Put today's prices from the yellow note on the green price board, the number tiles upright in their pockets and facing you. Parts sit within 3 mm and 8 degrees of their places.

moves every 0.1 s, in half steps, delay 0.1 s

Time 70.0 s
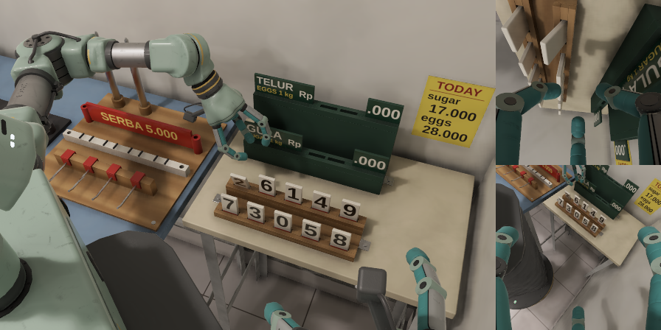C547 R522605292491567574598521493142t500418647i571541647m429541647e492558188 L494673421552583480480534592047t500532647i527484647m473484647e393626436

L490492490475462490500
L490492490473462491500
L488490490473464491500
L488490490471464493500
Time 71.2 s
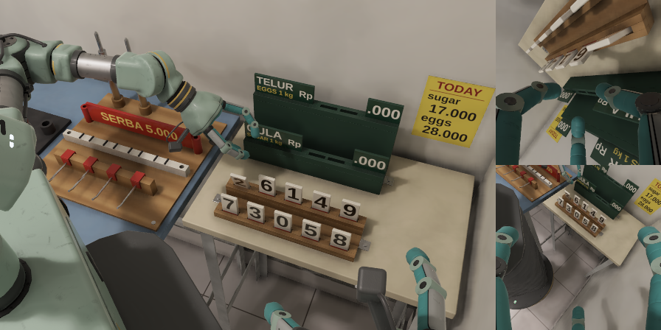C547 R522605292491567574598521493142t500418647i571541647m429541647e492558188 L490669417572568483440572535047t500532647i527484647m473484647e378623431

L491498492465468504500
L491498494465470504500
L493498495465470504500
L492500497464470506500
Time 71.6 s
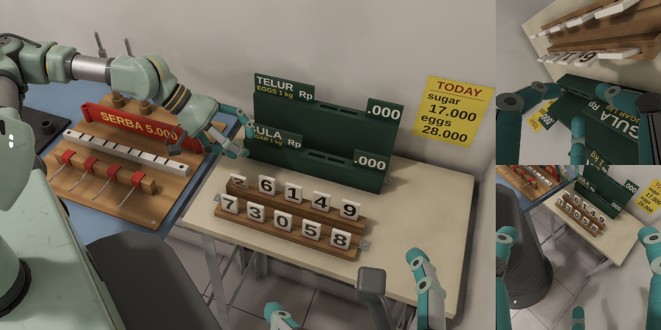C547 R522605292491567574598521493142t500418647i571541647m429541647e492558188 L489669416574565483435575507047t500532647i527484647m473484647e375622431

L492500497464470508500
L492502497464470508500
L492502497464472508500
L494504497464472508500
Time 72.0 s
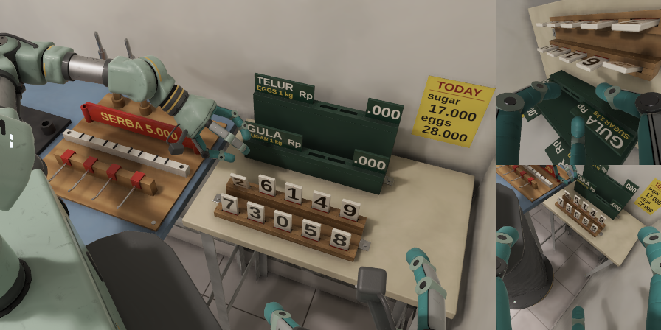C547 R522605292491567574598521493142t500418647i571541647m429541647e492558188 L487670416574565482433571479047t500532647i527484647m473484647e374621430

L494502497464472510500
L496504497465472512500
L496504497465472512500
L496504497463472512500
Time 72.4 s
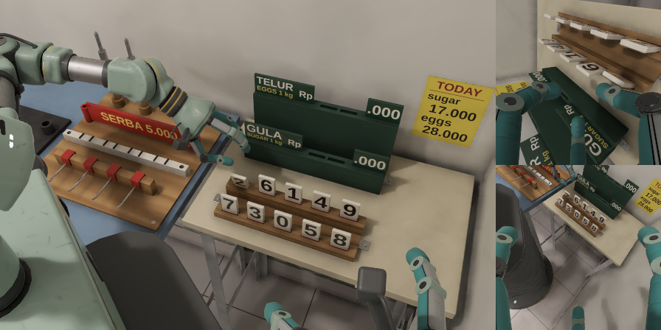C547 R522605292491567574598521493142t500418647i571541647m429541647e492558188 L487671416573565481435560454047t500532647i527484647m473484647e374621430

L496504497463472512500
L496506497463472512500
L499506496465474514500
L499506496465474514500
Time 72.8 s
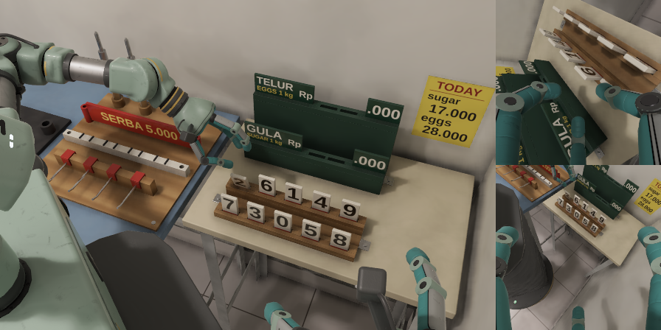C547 R522605292491567574598521493142t500418647i571541647m429541647e492558188 L486672416572566479440543432047t500532647i527484647m473484647e374622430

L499504496465476514500
L499504496467476513500
L499504496471480513500
L499504496474482512500
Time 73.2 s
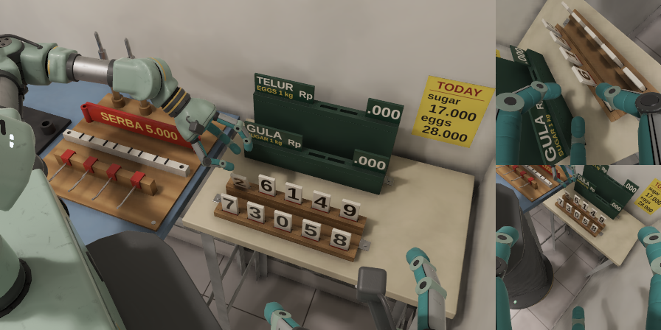C547 R522605292491567574598521493142t500418647i571541647m429541647e492558188 L486673415570567475449522417047t500532647i527484647m473484647e376622431

L499504496478484510500
L499502496478486508500
L501502494480488509500
L501500496487492506500
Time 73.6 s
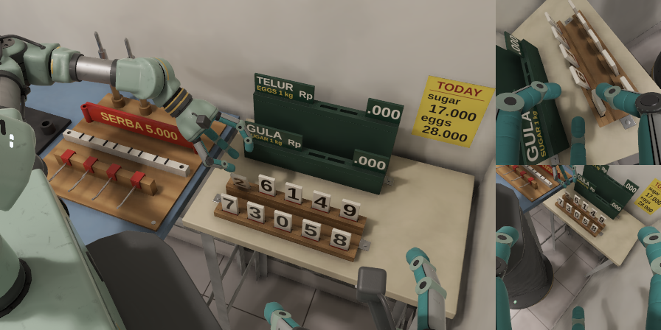C547 R522605292491567574598521493142t500418647i571541647m429541647e492558188 L486674415568568472457507410047t500532647i527484647m473484647e377623431

hold
hold
hold
L498520500500498500500
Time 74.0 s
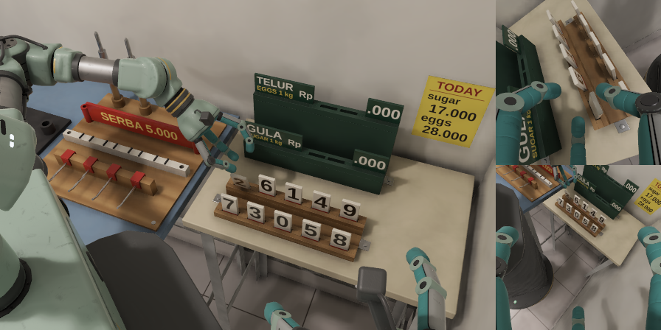C547 R522605292491567574598521493142t500418647i571541647m429541647e492558188 L486675414567568471460500408047t500532647i527484647m473484647e377623431

L500542500
L500560500
L500560500
L500552502
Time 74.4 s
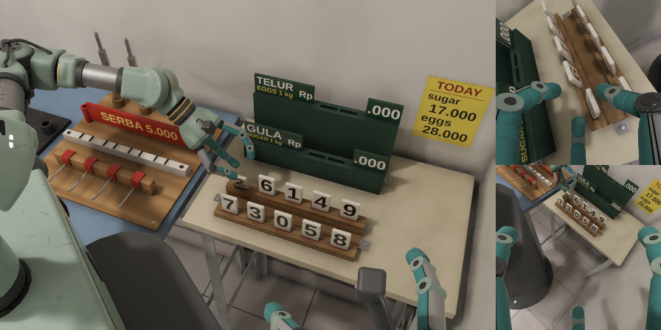C547 R522605292491567574598521493142t500418647i571541647m429541647e492558188 L487682415567568471461500408047t500532647i527484647m473484647e378625431

L499540504
L501526506
L501514506
hold
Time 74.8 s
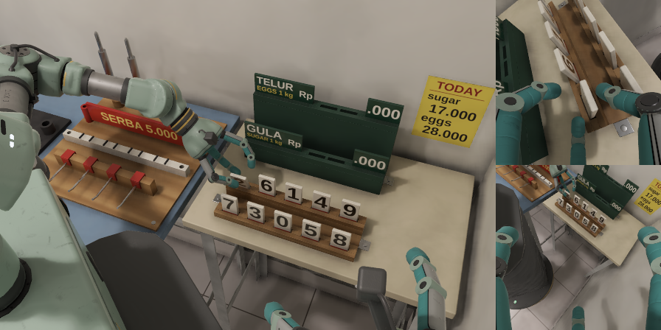C547 R522605292491567574598521493142t500418647i571541647m429541647e492558188 L487689416567568471461500408047t500532647i527484647m473484647e380628431

hold
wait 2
Lt500495500i496502500m505503500
hold
Lt500495500i496502500
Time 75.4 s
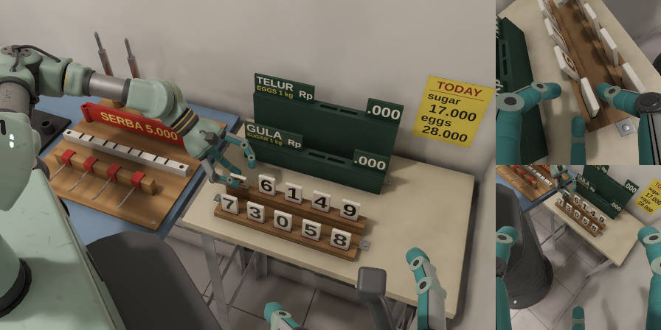C547 R522605292491567574598521493142t500418647i571541647m429541647e492558188 L487690416567568471461500408046t500531647i527485647m473484647e380629432

Lt500495500i496502500m505503500
Lt500495500i496502500m505503500
Lt500495500i496502500m505503500
Lt500495500i496503500m505503500
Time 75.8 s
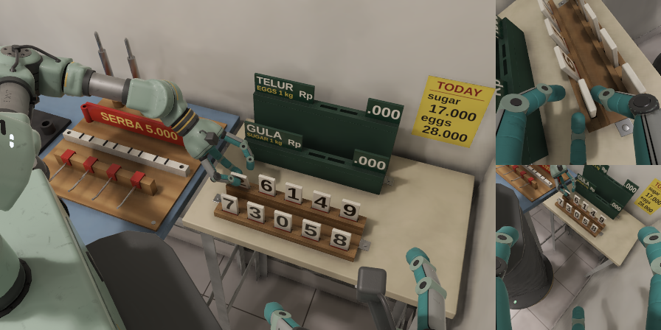C547 R522605292491567574598521493142t500418647i571541647m429541647e492558188 L487689416567568471461500408033t500524647i522487647m479488647e380628432

Lt500495500i496503500m505503500
Lt500495500i496503500m505503500
Lt500495500i496502500m505503500
Lt500495500i496502500m505503500
